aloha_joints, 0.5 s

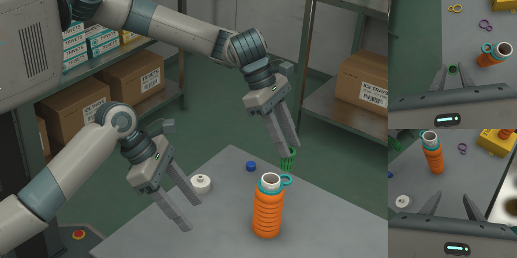R joints 58 14 -62 113 -144 96 49, 625 57 98, 51 27 -82, 46 -89 0, 70. L joints 50 46 -36 113 -133 101 48, 673 348 130, 49 7 -87, 13 -99 0, 38. Torso joints 715. Camera 1194 -548 908, -55 60 -58, 74 68 0
[0.874, 0.809, -0.633, 1.979, -2.326, 1.763, 0.833, 0.30, 1.006, 0.243, -1.083, 1.979, -2.513, 1.677, 0.852, 0.54, 0.715]

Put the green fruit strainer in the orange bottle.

[1.233, 0.702, -0.861, 1.889, -2.146, 1.797, 0.869, 0.27, 1.005, 0.243, -1.083, 1.979, -2.514, 1.677, 0.853, 0.54, 0.715]
